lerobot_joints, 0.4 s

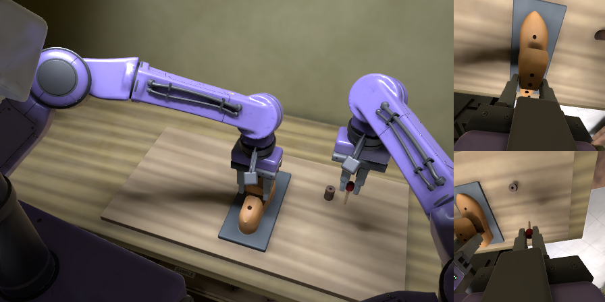R joints 131 56 57 96 -33 -110 64, 512 -321 174, 0 0 -100, 9 -100 0, 15. L joints 125 -13 56 71 -17 -81 90, 470 -134 110, 1 0 -100, 6 -100 0, 46. Torso joints 652. Base. Camera -47 -323 755, 65 32 -69, 43 -90 -1
{"right_j1.pos": 130.7, "right_j2.pos": 55.6, "right_j3.pos": 56.9, "right_j4.pos": 96.3, "right_j5.pos": -33.2, "right_j6.pos": -109.9, "right_j7.pos": 64.4, "right_grip.pos": 16, "left_j1.pos": 125.5, "left_j2.pos": -13.1, "left_j3.pos": 55.7, "left_j4.pos": 70.7, "left_j5.pos": -16.5, "left_j6.pos": -81.5, "left_j7.pos": 89.9, "left_grip.pos": 49, "t1.pos": 652.1, "forward.pos": 0.0, "left.pos": 0.0, "turn_left.pos": 0.0}

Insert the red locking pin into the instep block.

{"right_j1.pos": 130.7, "right_j2.pos": 55.6, "right_j3.pos": 56.9, "right_j4.pos": 96.3, "right_j5.pos": -33.2, "right_j6.pos": -109.9, "right_j7.pos": 64.4, "right_grip.pos": 0, "left_j1.pos": 124.5, "left_j2.pos": -13.6, "left_j3.pos": 54.5, "left_j4.pos": 71.8, "left_j5.pos": -18.0, "left_j6.pos": -78.6, "left_j7.pos": 89.5, "left_grip.pos": 39, "t1.pos": 652.1, "forward.pos": -0.2, "left.pos": 0.0, "turn_left.pos": 0.0}
